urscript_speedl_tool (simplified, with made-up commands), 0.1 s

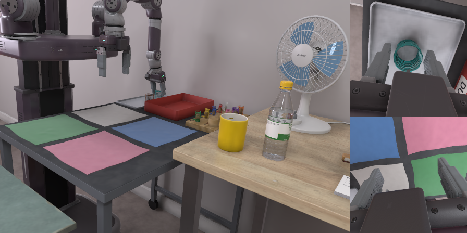R -200 176 1043, 0 100 0, -62 0 -78, 94. L -67 382 1673, 16 96 21, 78 0 -62, 58. Base. Camera 421, 2 30 95, 100 -7 0

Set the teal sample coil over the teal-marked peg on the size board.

right: speedl(in_tool([0.000, 0.000, 0.000, 0.00, 0.00, 0.00]), a=5)
right: rq_move(0)
left: speedl(in_tool([0.000, -0.004, 0.001, 0.00, 0.00, 0.00]), a=5)
left: rq_move(107)
set_base([0.000, 0.000, 0.00])
